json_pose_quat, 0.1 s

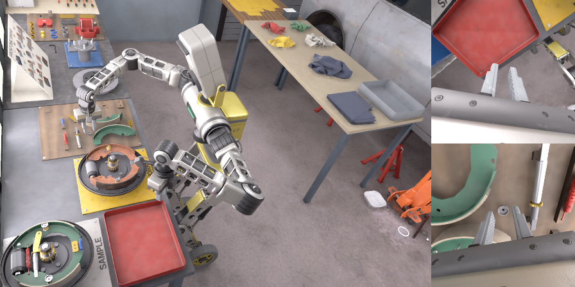R 504 -250 32, 0 0 -100, 98 20 0, 32. L 329 342 234, 0 0 -100, -76 -65 0, 19. Base. Camera 572 998 1165, -38 -62 -68, -91 36 18
{"right": {"position": [0.504, -0.250, 0.032], "rotation": [0.000, 0.634, 0.773, 0.000], "gripper": 0.032}, "left": {"position": [0.329, 0.342, 0.234], "rotation": [0.001, -0.909, 0.416, 0.002], "gripper": 0.019}, "base": [0.000, 0.000, 0.000]}

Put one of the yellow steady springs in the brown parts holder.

{"right": {"position": [0.499, -0.233, 0.064], "rotation": [0.000, 0.641, 0.768, 0.000]}}
